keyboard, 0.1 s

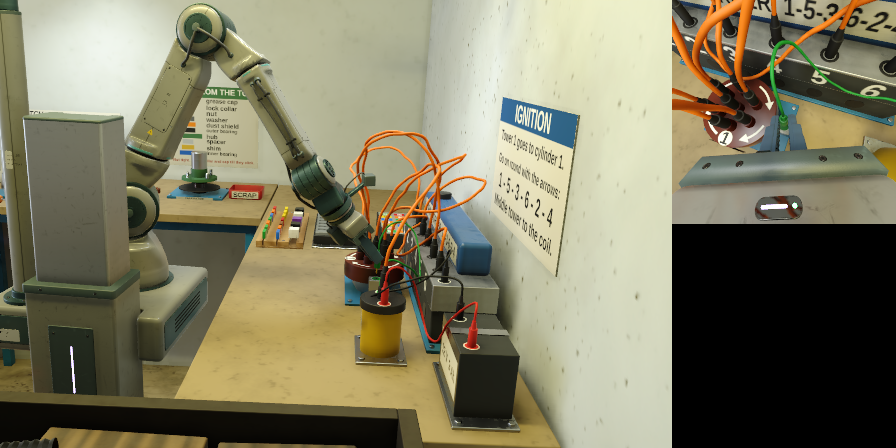R 98 399 1252, 59 77 24, 38 -1 -92, 12. Base. Camera 512, 1 26 97, 100 -4 0

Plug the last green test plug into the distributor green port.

> f4 x12
